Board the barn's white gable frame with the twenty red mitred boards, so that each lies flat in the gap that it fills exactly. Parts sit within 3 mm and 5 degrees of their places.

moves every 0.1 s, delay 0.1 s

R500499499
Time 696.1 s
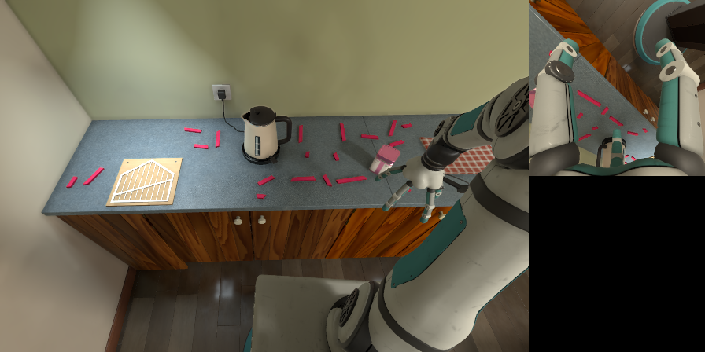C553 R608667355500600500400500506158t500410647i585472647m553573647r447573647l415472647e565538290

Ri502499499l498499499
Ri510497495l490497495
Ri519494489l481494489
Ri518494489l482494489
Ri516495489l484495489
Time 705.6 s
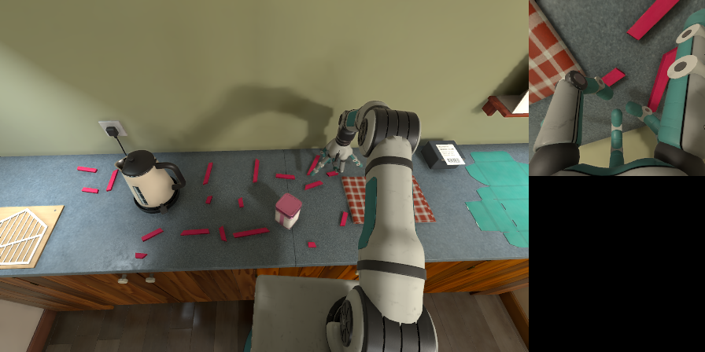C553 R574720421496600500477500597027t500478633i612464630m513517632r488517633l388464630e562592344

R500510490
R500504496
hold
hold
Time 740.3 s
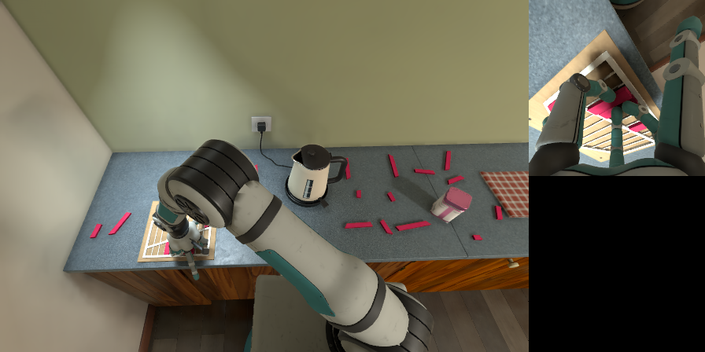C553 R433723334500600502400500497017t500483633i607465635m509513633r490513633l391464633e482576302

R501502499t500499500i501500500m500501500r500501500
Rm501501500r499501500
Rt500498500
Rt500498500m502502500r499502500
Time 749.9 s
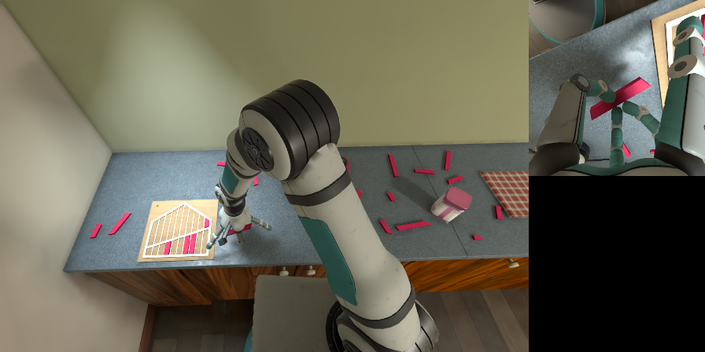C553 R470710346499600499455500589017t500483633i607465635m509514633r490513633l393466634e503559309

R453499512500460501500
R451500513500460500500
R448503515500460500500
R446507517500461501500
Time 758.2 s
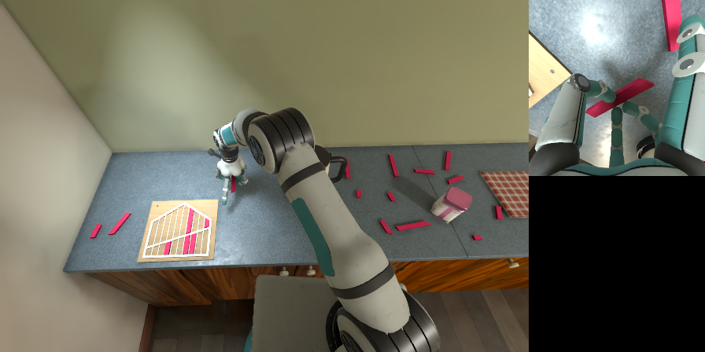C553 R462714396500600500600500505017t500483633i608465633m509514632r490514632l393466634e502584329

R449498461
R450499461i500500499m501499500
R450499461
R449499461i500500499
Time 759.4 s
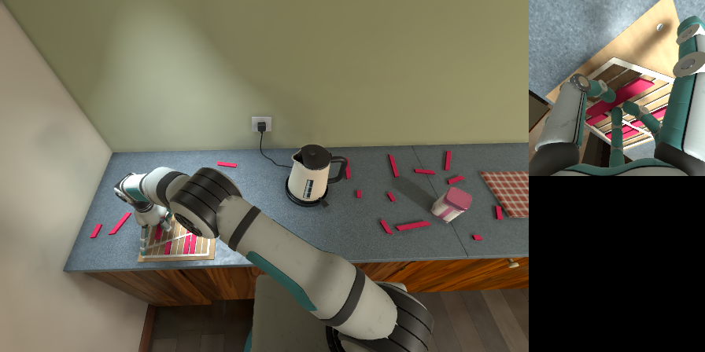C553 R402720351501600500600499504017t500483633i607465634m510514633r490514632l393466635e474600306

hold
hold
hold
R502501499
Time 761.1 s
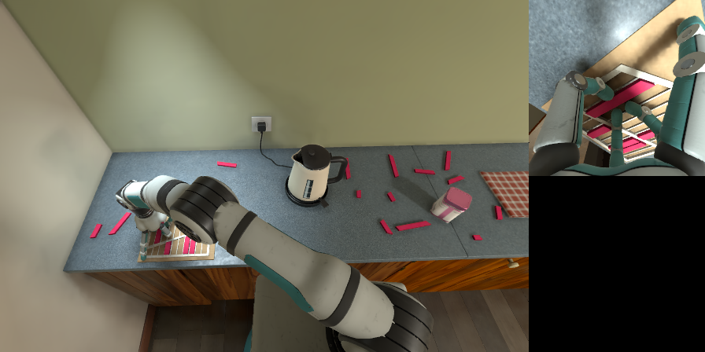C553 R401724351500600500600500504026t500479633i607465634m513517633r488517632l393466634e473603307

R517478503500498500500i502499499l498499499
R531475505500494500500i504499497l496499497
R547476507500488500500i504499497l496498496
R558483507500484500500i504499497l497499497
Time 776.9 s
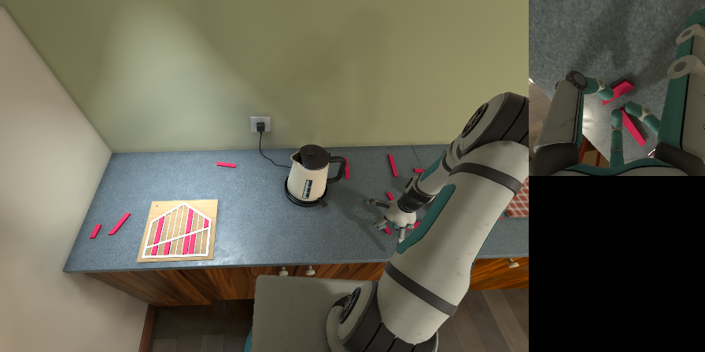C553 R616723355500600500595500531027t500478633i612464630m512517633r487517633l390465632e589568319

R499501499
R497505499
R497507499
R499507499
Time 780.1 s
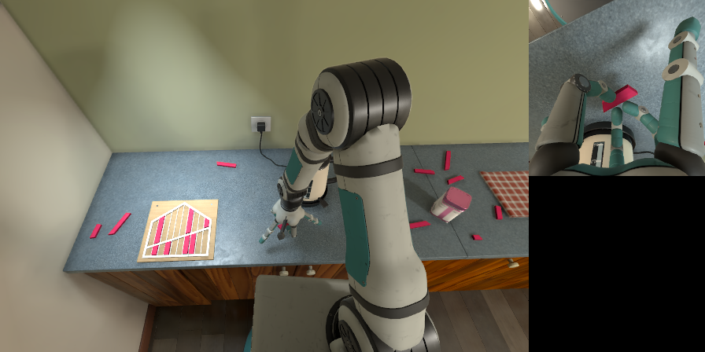C553 R512713351501600500457500590017t500483633i606466635m509513633r490514632l390464632e525555318

R436499504500466501500
R436499504500467501500
R437500505500468501500
R437499506500469501500
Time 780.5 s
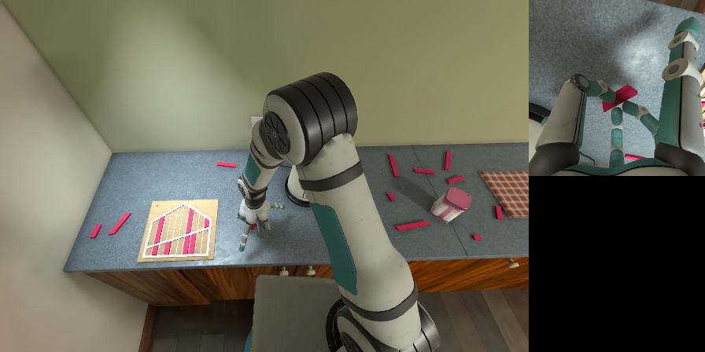C553 R484713354501600500418500558017t500483633i606466635m509513633r490514632l390464632e510560315

R437499506500471501500
R437500505500472501500
R438501506500474500500
R440505506500477500500
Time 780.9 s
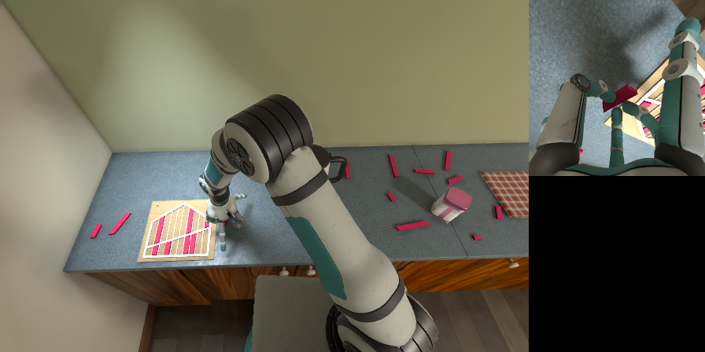C553 R456714357501600500402501519017t500483633i606466635m509513633r490514632l390464632e497568313

R445512506500480501500
R459516504500486501500
R478516502500493501500
R493511500
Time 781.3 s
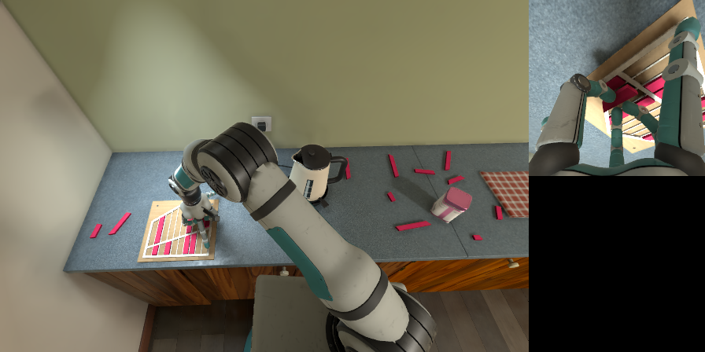C553 R438720359501600499400501497017t500483633i606466635m509513633r490514632l390464632e488580314

hold
R501499499501500501500
hold
hold
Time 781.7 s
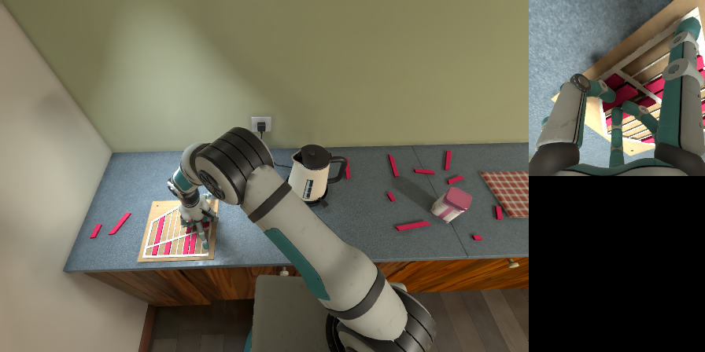C553 R438721359500600500400500496017t500483633i606466635m509513633r490514632l390464632e488581314

R501500499
R501502499
R501503500
R501503500i504499497r500499500l501501501
R501502499t500501499i502499499m500499499
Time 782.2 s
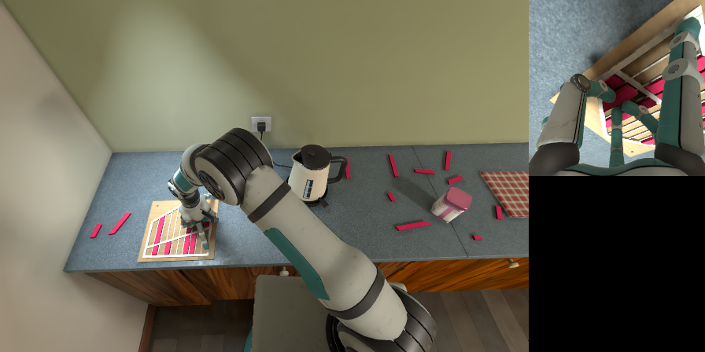C553 R438723359500600500400500497017t500483633i606466635m509513633r490514632l390464632e487582315

R501501499t500499500i501500500m500501500r500501500l499500500
R501500499i499500501
R501500499t500499500m501501500r499501500
Rt500496500i502499499m503503500r497503500l499499499
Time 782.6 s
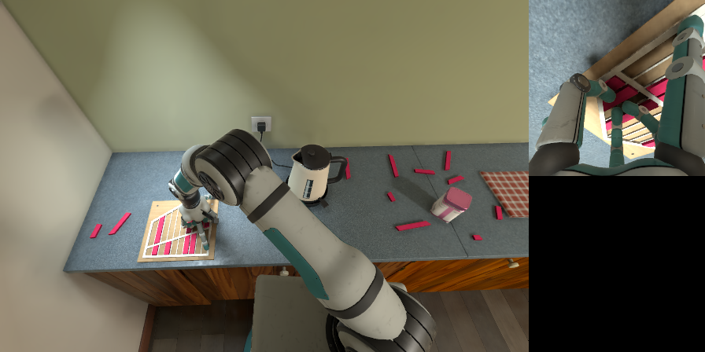C553 R438724359500600500400500497018t500483633i607465634m509514633r490514632l390464632e487583315

Rt500495500m503504500r497503500
Rt500495500
R501497499t500496500l499500499
R501490499
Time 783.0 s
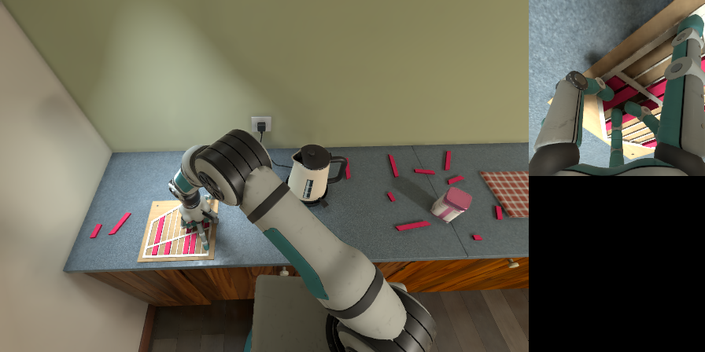C553 R438724359500600500400500497027t500478633i608465634m512517633r487517632l389463631e487583315

R502479500t500500501i503499498l499500499
R505463502500501500500t500502500i504499497
R508449504i504499496l497499497
R514442509l496499496
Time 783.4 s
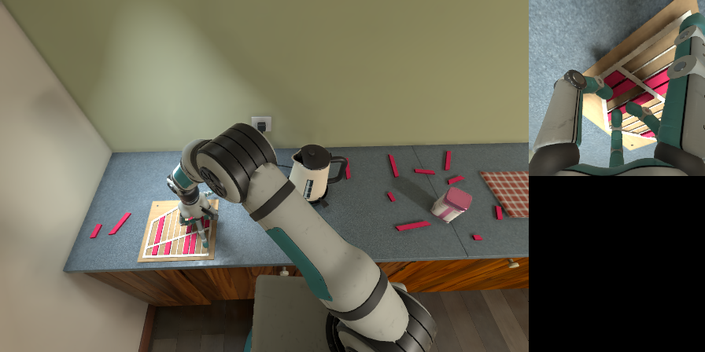C553 R439712360500600500400500497028t500478633i611464631m512518633r487517632l391464632e492572312

R521441514i502499498m500499500
R528445519499501500500i504499496
R534451524i504499496
R539458528500501499500
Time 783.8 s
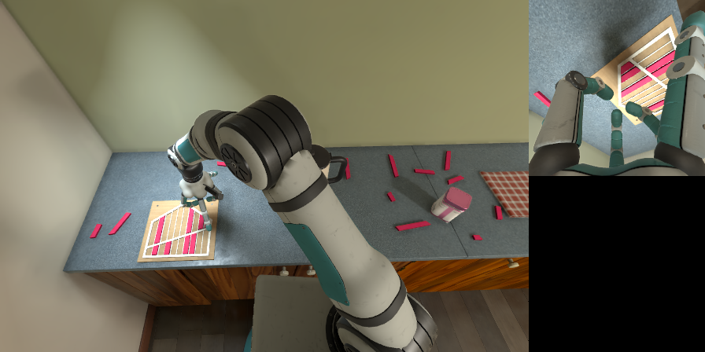C553 R448688367499600500400499499027t500478633i611464631m512517633r487517632l390464632e504559309

R543464530i503499497
R547470532500501499500
R550475533500502500500
R552481533i502499498
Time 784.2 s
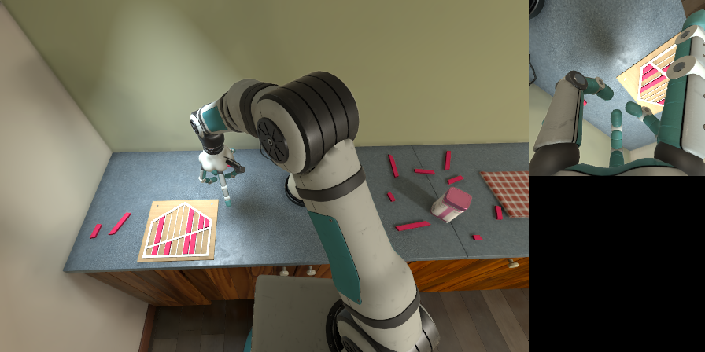C553 R467674381500600500400500500027t500478633i612464630m512517633r487517632l390464632e516553311

R553485533501501500500
R554489532501501499500
R555491531501501499500
R557494530
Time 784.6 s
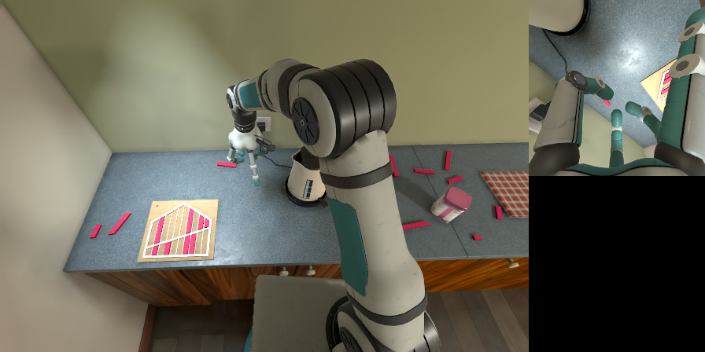C553 R490668395500600500400500502027t500478633i613463629m512517633r487517632l390464632e526553315

R558496528501502500500
R559497526
R559498525
R560499523501501499500
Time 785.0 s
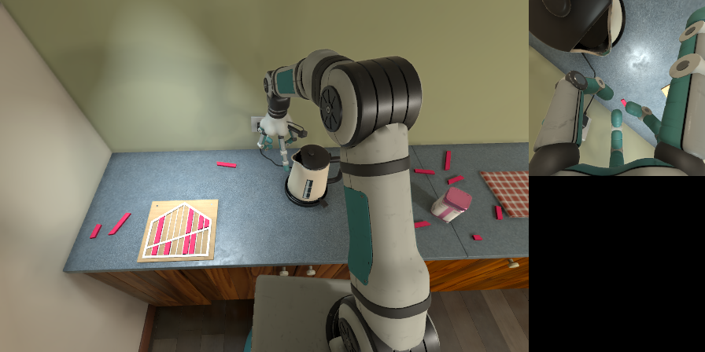C553 R515667408499600501400499503027t500478633i613463629m512517633r487517632l390464632e535555320

R561499521
R562499518500502499500
R563499516
R563500514501501500500
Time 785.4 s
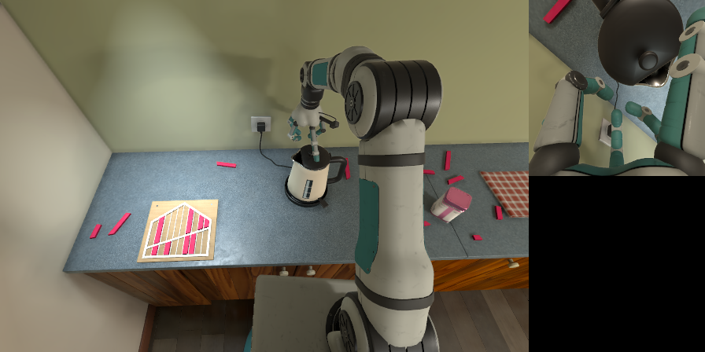C553 R541667417500600501400500506027t500478633i613463629m512517633r487517632l390464632e546559326

R563501512501501500500
R563505510
R562512508501501499500
R557524506
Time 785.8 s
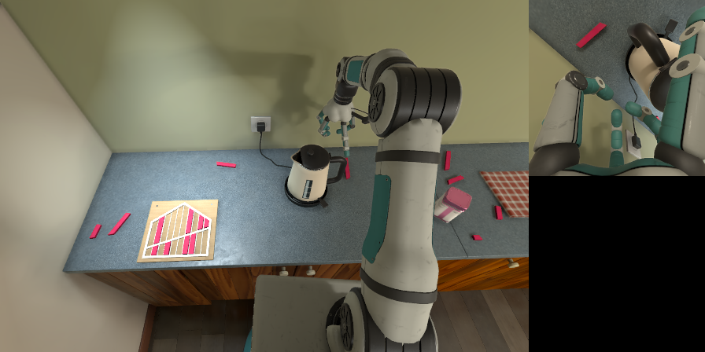C553 R568669423500600501400500506027t500478633i613463629m512517633r487517632l390464632e557565330

R551535505501501500500
R540546503500501500500
R529554502
R516560500501501499500
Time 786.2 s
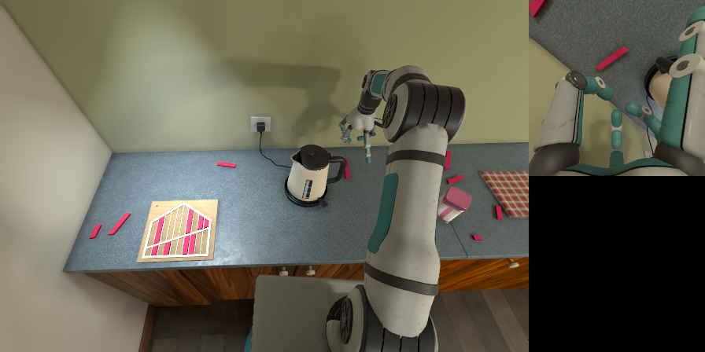C553 R588686425500600501400499508027t500478633i613463629m512517633r487517632l390464632e566578337

R507562499
R502560499
R501555499
R500541499
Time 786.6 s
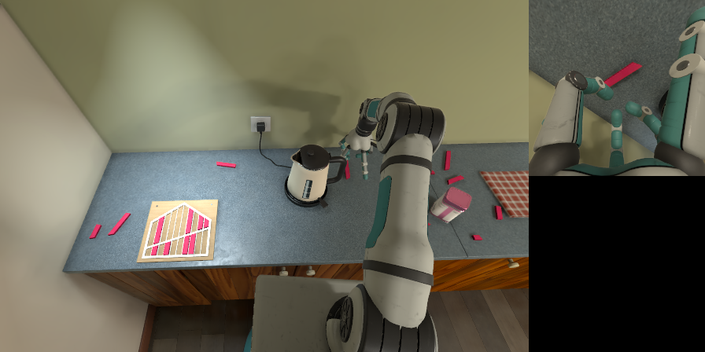C553 R591712425500600502400500509027t500478633i613463629m512517633r487517632l390464632e569594343

R500526499
R499511499
hold
R500498499
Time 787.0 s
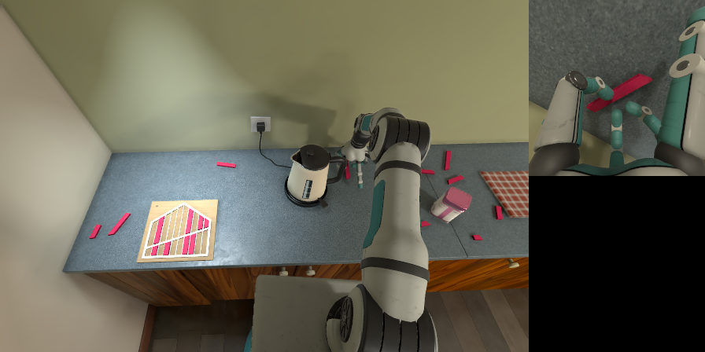C553 R591723425500600502400500509027t500478633i613463629m512517633r487517632l390464632e569599344

hold
hold
R500503498
R499507497
R499508497
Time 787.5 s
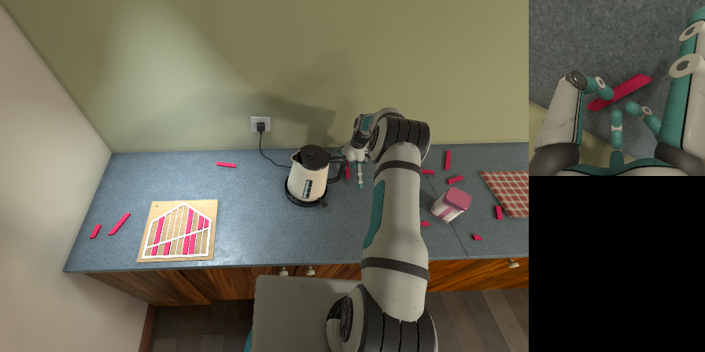C553 R591724425500600502400500509027t500478633i613463629m512517633r487517632l390464632e569600344

R500506498
R500503499
R501501499t500502500m499498500r501499500l497499497
Rt500505500m497496500r503496500
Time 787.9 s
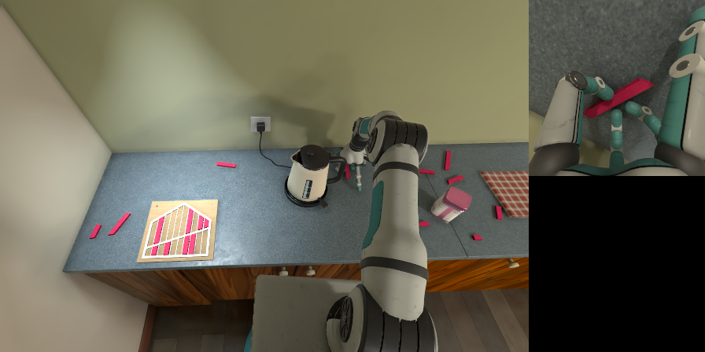C553 R591726424500600502400500509027t500478633i613463629m512517633r487517632l390464632e569602344

R500499498t500505500m497496500
Rt500505500m497496500r503496500
Rt500505500m497495500r503496500
Rt500500499m500499499r503496500
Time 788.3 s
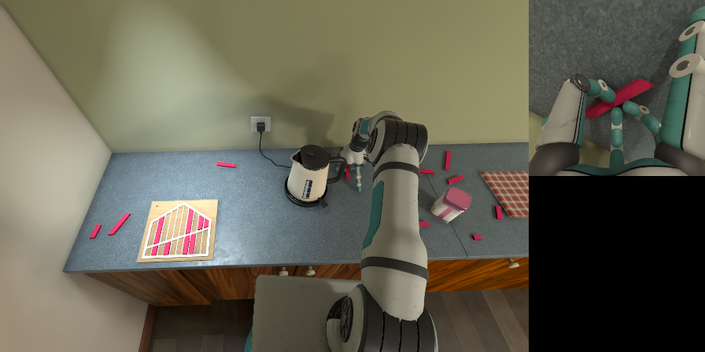C553 R591726424500600502400500509017t500484633i613463629m510514634r490514633l390464631e569601344

Rt500501498i499500501m499498498r501499499l499500499
R500499499i498501502r500499498
R500491499i497501503l500501500
R500480499r499500499
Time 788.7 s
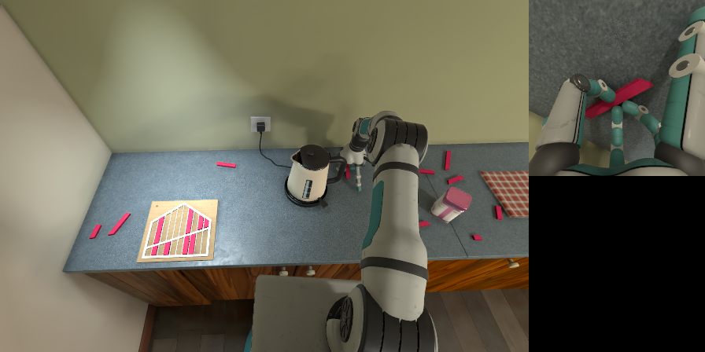C553 R591726424500600502400500509016t500483633i612464630m509513633r491513633l391464632e569600344

R500462498
R501448498m500499499l498499498
R501439499
R500436499499501500500
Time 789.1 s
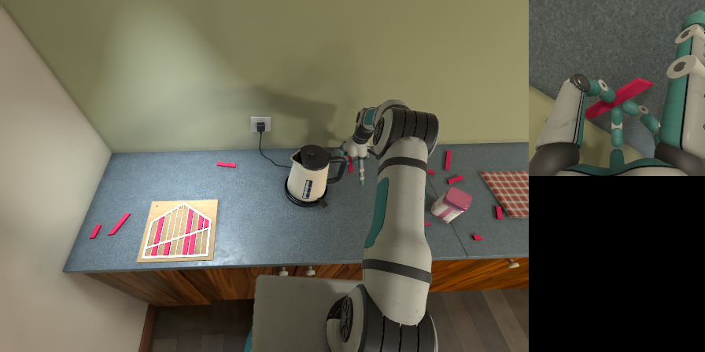C553 R591708424501600503400500509017t500483633i610464632m509513633r490513632l393466635e568586340

R497435498499503500500
R493436496500506501500
R485439491500511501500
R476442488499515500500
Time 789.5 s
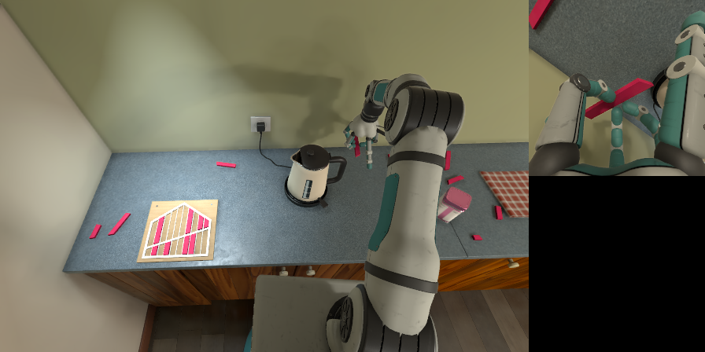C553 R589681423500600503401500516017t500483633i610464632m509513633r490513632l393466635e565570332

R464451483499517500500
R454462479500519500500
R447474476500521500500
R444484475499522500500
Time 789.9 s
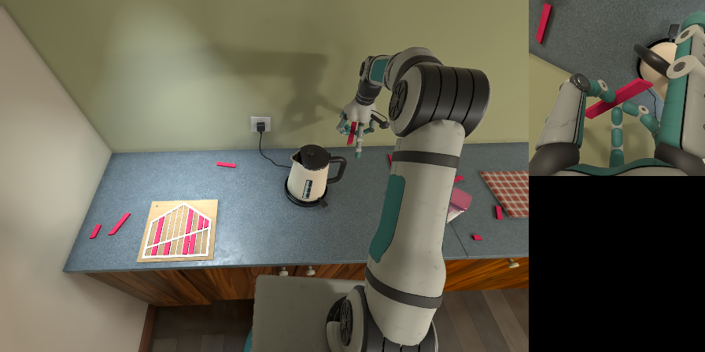C553 R572662416501600503409500541017t500483633i610464632m509513633r490513632l393466635e555555321

R442493475499522501500
R441497475500523501500
R441499475500524501500
R441499476499525501500
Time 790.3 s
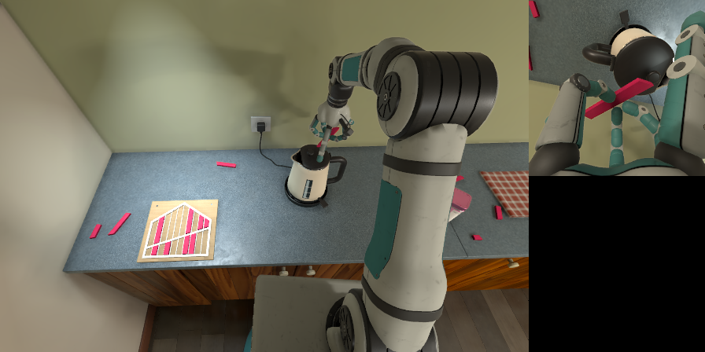C553 R546659405502600502428500570017t500483633i610464632m509513633r490513632l393466635e545548313

R441499476499526501500
R441499477500527500500
R441499477500527500500
R441499477500527501500
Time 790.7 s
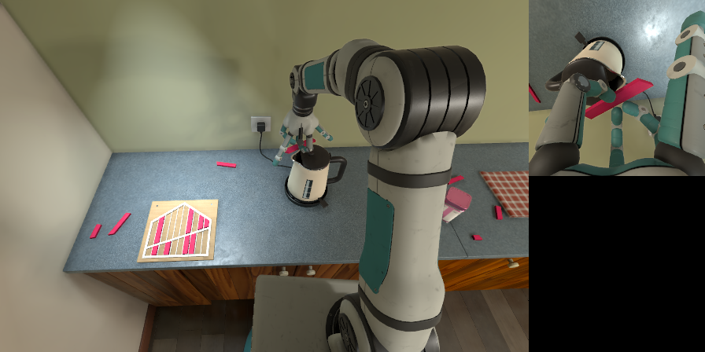C553 R520659396503600501461500592017t500483633i610464632m509513633r490513632l393466635e536545308

R441499478500528501500
R441499478500528501500
R440500478500528501500
R440501478500528501500
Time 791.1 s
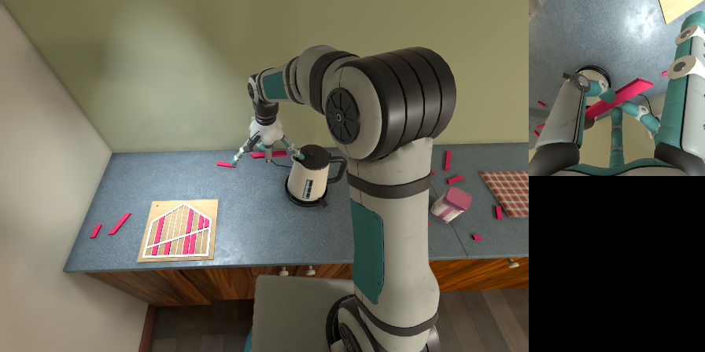C553 R494659386503600500501500600017t500483633i610464632m509513633r490513632l393466635e526545305

R441502478500528501500
R441504478500528501500
R442507478500528501500
R442509478500527501500
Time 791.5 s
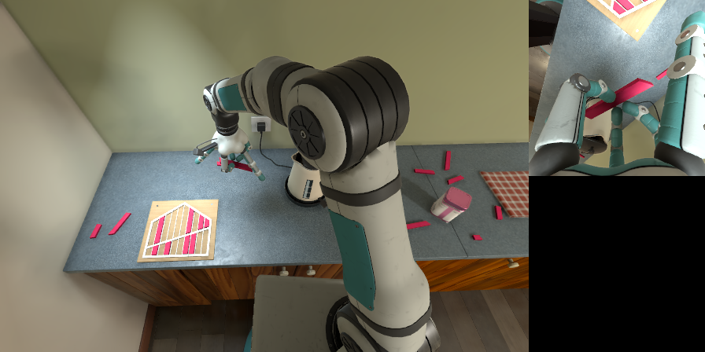C553 R468661377503600499542500591017t500483633i610464632m509513633r490513632l393466635e516549304

R442512479500526501500
R443515479500526501500
R444520479500525501500
R446524479500524501500
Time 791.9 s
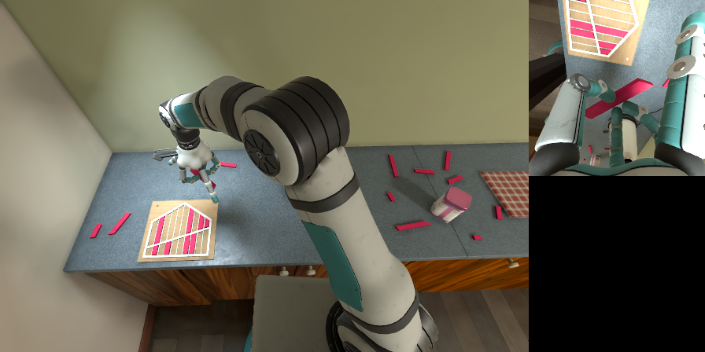C553 R442667369502600498573500568017t500483633i610464632m509513633r490514632l393466635e502557305

R449530480500524501500
R453535481501523501500
R458542483501522501500
R463547485500520501500
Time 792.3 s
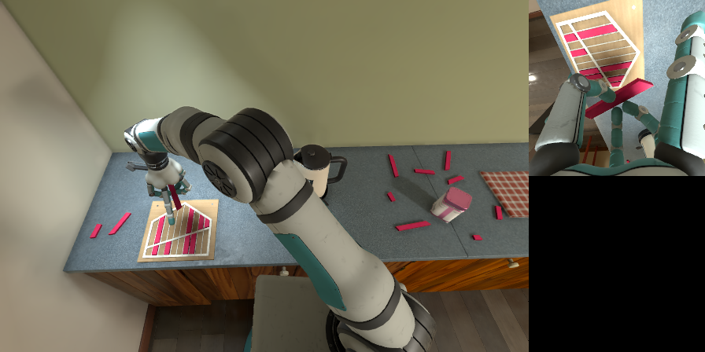C553 R420681360501600498592499539017t500483633i610464632m509513633r490514632l393466635e488571306

R470553488500519501500
R477557491500518501500
R486557493501515501500
R492554496501511501500
